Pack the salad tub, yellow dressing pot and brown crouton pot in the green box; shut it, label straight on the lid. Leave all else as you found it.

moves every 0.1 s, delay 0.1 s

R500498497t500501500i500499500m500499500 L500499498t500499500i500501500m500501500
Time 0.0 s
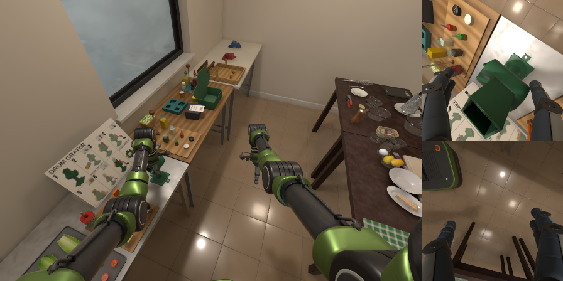C547 R554706389500600500489500599126t500425646i512574647m488574647e552620324 L425696398495588548509548413126t500575645i512426647m488426647e436633300

R498498501503500500500t500509500i500491500m500491500 L504496497t500491500i500509500m500509500
R495498506508500501500t500512500i500488500m500488500 L510491495501500500500t500488500i500512500m500512500
R490496512516500501500t500511500i500489500m500489500 L519482491503500500500t500489500i500511500m500511500
R486492515524500502500t500510499i500490499m500490499 L527474487504499500500t500489500i500511500m500511500
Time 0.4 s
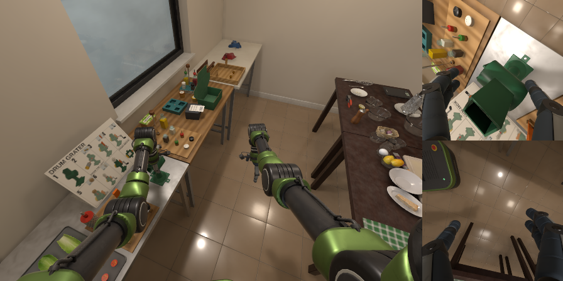C547 R553706390500600504489496599111t500435646i512563647m488563647e552622323 L427695397495588548509548413112t500565646i512436647m488436647e436634299

R483485515530500503500t500511500i500489500m500489500 L532468482506494497500t500489500i500511500m500511500
R483478512533499503500t500511500i500489500m500489500 L533465475507488493500t500489500i500511500m500511500
R484468505534499503500t500504500i500497500m500497500 L528465469509480487500t500489500i500511500m500511500
R486459498534500503500t500513500i500490500m500490500 L522467465510473482500t500489500i500511500m500511500
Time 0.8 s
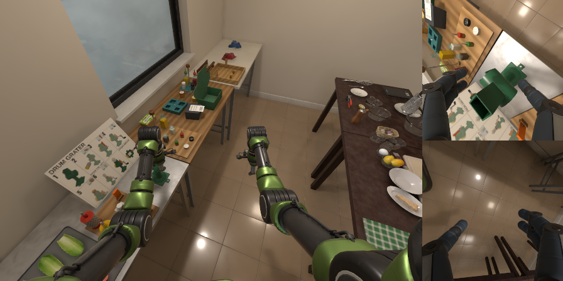C547 R548702396497594535490465593086t500448646i512551647m488551647e551637308 L436685392494585553518553417086t500552646i512449647m488449647e440640292

R488449488532500503500t500503500i500498500m500498500 L513470462509468479500t500500499i500500499m500500499
R491443481529500503500t500513499i500489500m500489500 L507473461508465477500t500492500i500506500m500506500
R494439474526500503500t500497500i500501500m500501500 L502476460506463476500t500496500i500504500m500504500
R496438471523500503500 L498478460504462475500t500495500
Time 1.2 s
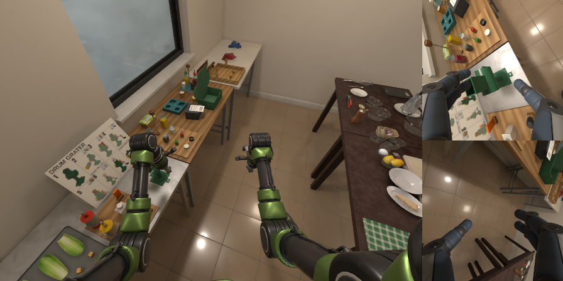C547 R545686394494577564491436576070t500457646i512544647m488544647e550649289 L441675381493580559556553436071t500544646i512456647m488456647e440648279

R498439469521500503500 L493480460501462475500t500495500i500504500m500504500
R498439468519500502500 L489482460499463475500t500484498i500512499m500512499
R499440468519500502500 L485485461497463475500t500495500i500504500m500504500
R499440467518500502500 L482487461495463475500t500504500i500498500m500498500
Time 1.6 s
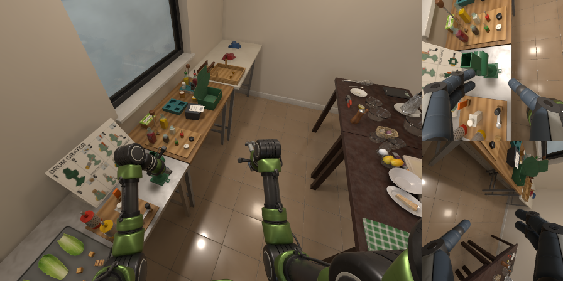C547 R544666385492560580493420559079t500451646i512547647m488547647e551655274 L439669369490581557588534467052t500533645i512465646m488465646e439653266

R499446470517500502500 L479488461493464474500i500495500m500495500
R499454475514500502500 L477488460492464474500
R500468483509500501500 L479489464493468476500
R500482490505500501500 L482491470494473481500
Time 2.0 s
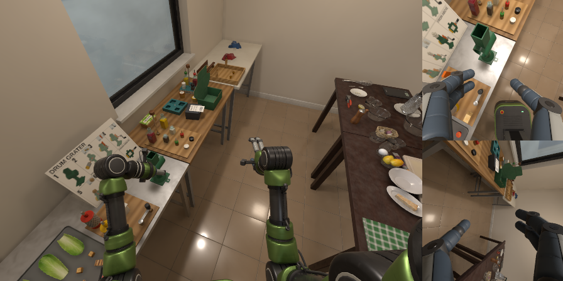C547 R543649377490545589495411544079t500451646i512547647m488547647e552657264 L432665357493588548600506504062t500540645i512461646m488461646e438656257

L488494479495481487500
hold
hold
L500499498500499499500
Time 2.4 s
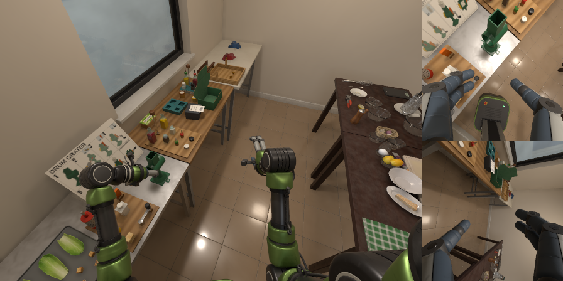C547 R543646375490542590496409542079t500451646i512547647m488547647e552657262 L429664350497591542597492525063t500540645i512461646m488461646e438657251

hold
hold
hold
hold
L500499498
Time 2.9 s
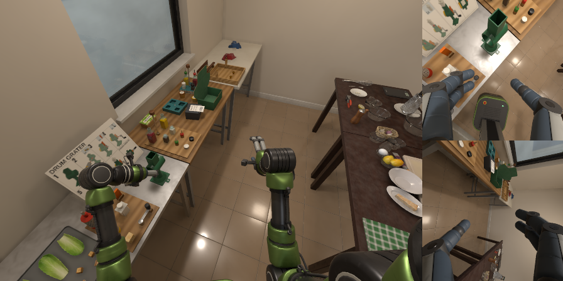C547 R543646375490542590496409542079t500451646i512547647m488547647e552657262 L429664350497591542596491525063t500540645i512461646m488461646e438657251

R500499498
hold
L500499498
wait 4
B502499501
B505496502
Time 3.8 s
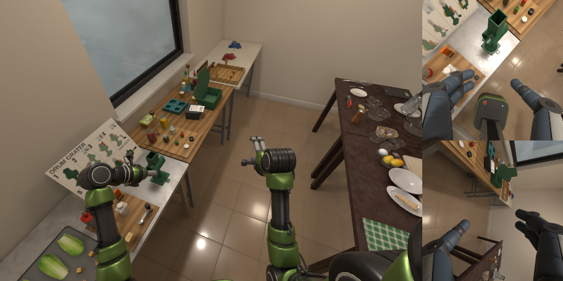C547 R543646375490542590496409542079t500451646i512547647m488547647e552657262 L429663350497591542596491525063t500540645i512461646m488461646e438657251

B508494503
B511491504
B514489505
B518486506
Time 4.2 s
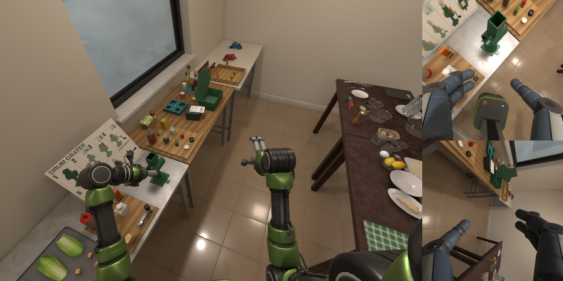C547 R543646375490542590496409542079t500451646i512547647m488547647e552657263 L429664350497591542596491525063t500540645i512461646m488461646e438657252

B521484508
B524482509
B527479510
B530477511
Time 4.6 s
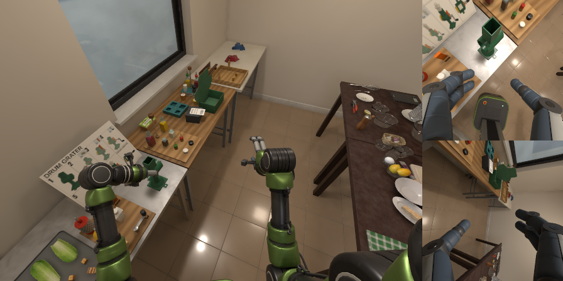C547 R543646375490542590496409542079t500451646i512547647m488547647e552657263 L429664350497591542596491525063t500540645i512461646m488461646e438657251

B533475512
B535473513
B538471514
B541469515
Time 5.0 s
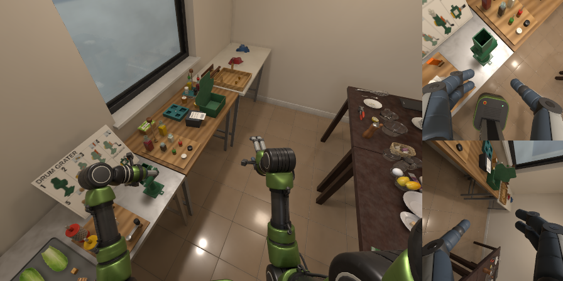C547 R543646375490542590496409542079t500451646i512547647m488547647e552657263 L429664350497591542596491525063t500540645i512461646m488461646e438657251

B543468516
B545466517
B548464518
B550462518
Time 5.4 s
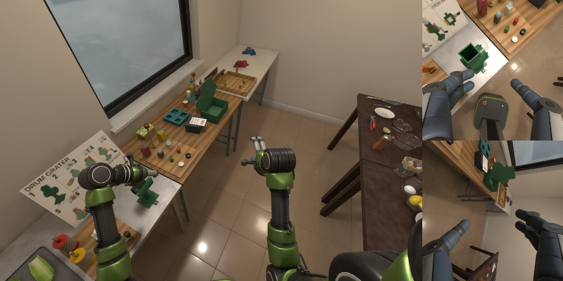C547 R543646375490542590496409542079t500451646i512547647m488547647e553657266 L429664350497591542596491525063t500540645i512461646m488461646e440657254

B552460519
B554459520
B556458521
B557457521
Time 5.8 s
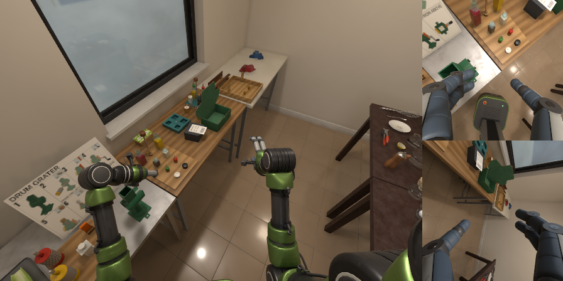C547 R543646375490542590496409542079t500451646i512547647m488547647e552657263 L429663350497591542596491525063t500540645i512461646m488461646e438657251

B559456522
B560455522
B561455522
B562454523
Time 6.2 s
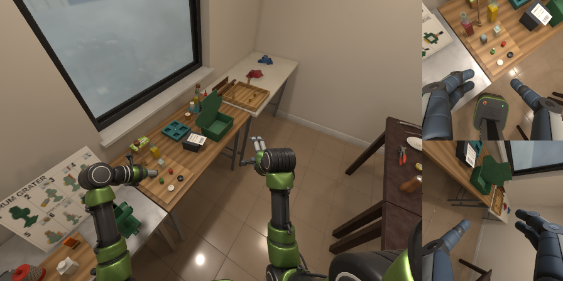C547 R543646375490542590496409542079t500451646i512547647m488547647e552657262 L428663350497591542596491525063t500540645i512461646m488461646e438657251

B563453523
B563453523
B564453523
B564452524
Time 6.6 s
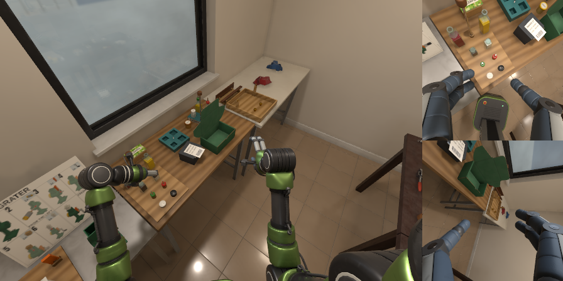C547 R543646375490542590496409542079t500451646i512547647m488547647e552657262 L428663350497591542596491525063t500540645i512461646m488461646e438657251

B564452524
B564452524
B564452523
B563452523
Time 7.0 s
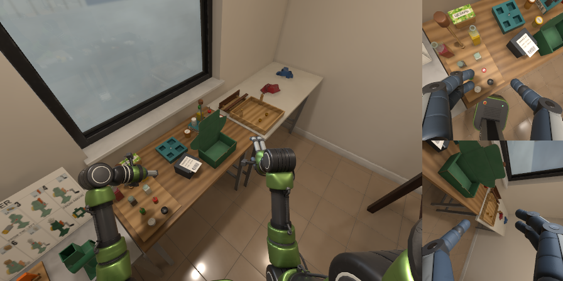C547 R543646375490542590496409542079t500451646i512547647m488547647e553657266 L428663350497591542596491525063t500540645i512461646m488461646e440657254

B563453523
B562454523
B561455523
B560455522
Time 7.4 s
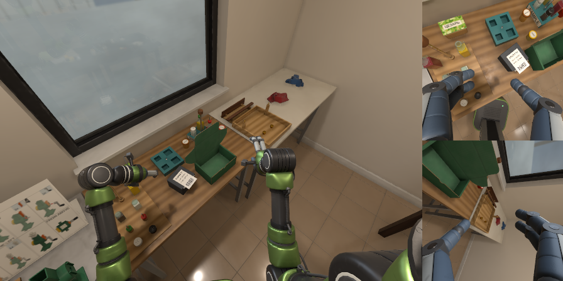C547 R543646375490542590496409542079t500451646i512547647m488547647e551657262 L428663350497591542596491525063t500540645i512461646m488461646e438657251

B559456522
B557457521
B555459520
B554459520
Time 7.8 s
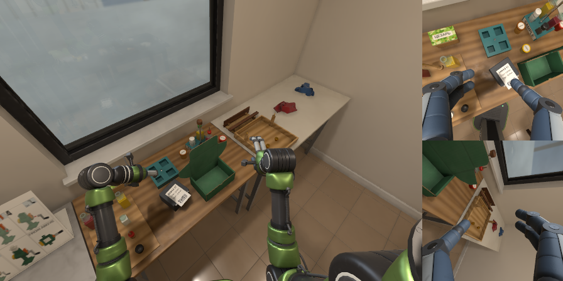C547 R543646375490542590496409542079t500451646i512547647m488547647e551657262 L428663350497591542596491525063t500540645i512461646m488461646e438657250

B552461519
B550462519
B548464517
B546465517
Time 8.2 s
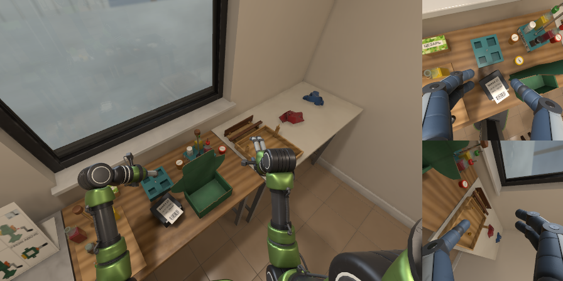C547 R543646375490542590496409542079t500451646i512547647m488547647e551657262 L428663349497591542596491525063t500540645i512461646m488461646e438657250

B543467516
B541469515
B538471514
B536473513
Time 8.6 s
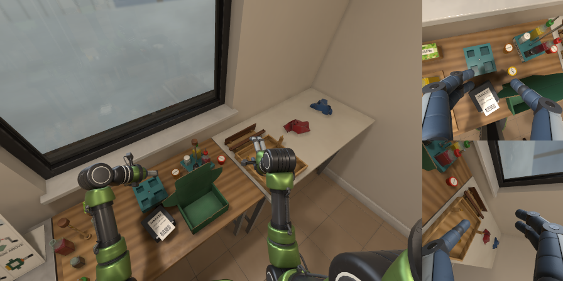C547 R543646375490542590496409542079t500451646i512547647m488547647e551657261 L428663349497591542596491525063t500540645i512461646m488461646e438657250

B533475513
B530477511
B526480510
B524482509
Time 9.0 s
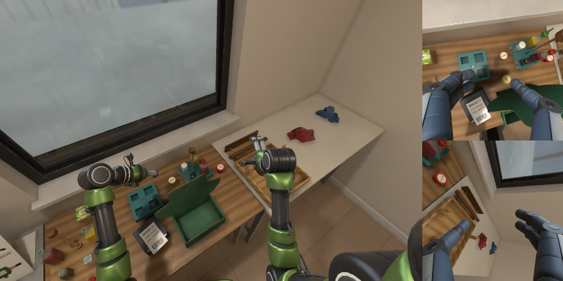C547 R543646374490542590496409542079t500451646i512547647m488547647e551657261 L428663349497591542596491525063t500540645i512461646m488461646e438657250

B521484508
B518486506
B514489505
B511491504
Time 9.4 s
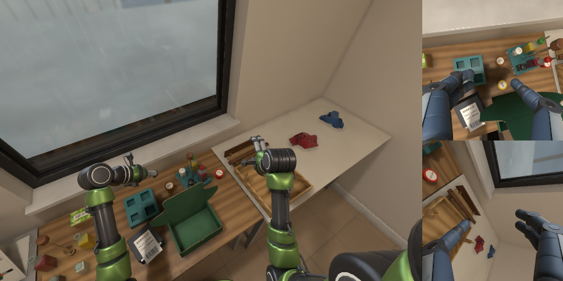C547 R543646374490542590496409542079t500451646i512547647m488547647e551657261 L428663349497591542596491525063t500540645i512461646m488461646e438657250

B508494503
B505496502
hold
hold
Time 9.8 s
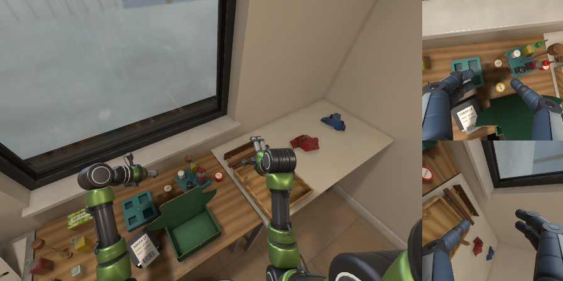C547 R543646374490542590496409542079t500451646i512547647m488547647e551657261 L428663349497591542596491525063t500540645i512461646m488461646e438657250

hold
hold
hold
R501500500
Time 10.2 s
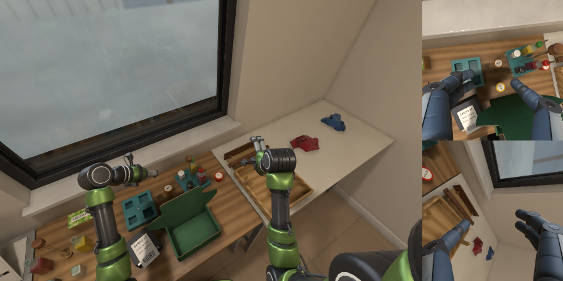C547 R543646375490542590496409542079t500451646i512547647m488547647e552657262 L429663350497591542596491525063t500540645i512461646m488461646e438657251

hold
hold
hold
L504510497497500500500
